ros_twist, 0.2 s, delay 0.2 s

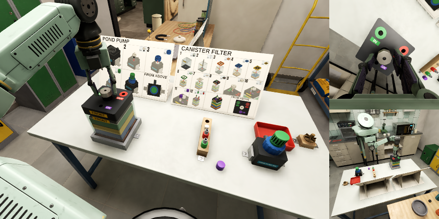R 679 208 238, 0 0 -100, 32 -95 0, 48. Base. Head 0 44. Camera 238 0 558, 73 0 -69, 0 -100 0

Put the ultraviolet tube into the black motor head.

twist: {linear: {x: -0.003, y: -0.098, z: 0.110}, angular: {x: 0.00, y: -0.01, z: -0.21}}
gripper: {position: 0.042}
cmd_vel: {linear: {x: 0.000, y: 0.000}, angular: {z: 0.00}}
head: {pan: 0.00, tilt: 0.00}
